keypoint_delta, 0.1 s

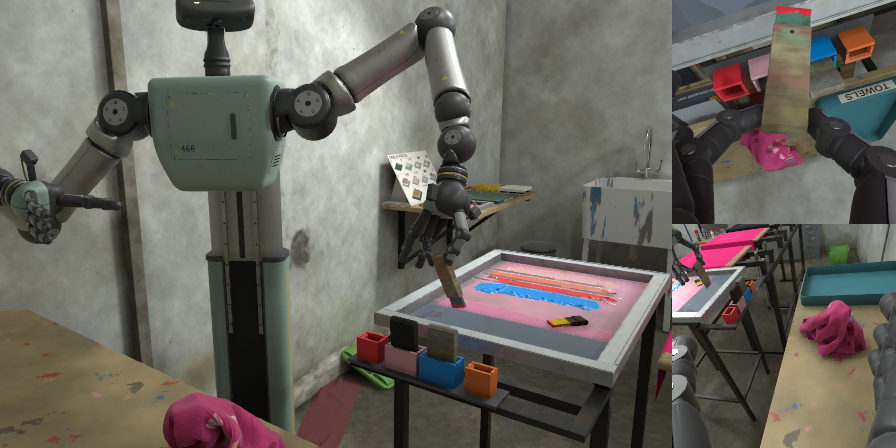R -459 167 943, 89 17 -42, -44 8 -90, 126, tips 0 -75 145, 23 74 147, 0 74 147, -23 74 147. L 193 270 987, -21 88 -43, 57 -24 -78, 24, tips 0 23 144, 23 -78 145, 0 -19 146, -23 -78 145. Base. Camera 1327, 0 20 98, 100 2 0

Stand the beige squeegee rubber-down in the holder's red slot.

R500500500500500500500500500 L467497489470496508482484482t500476490i500499500m500536481r500499500 B500500500
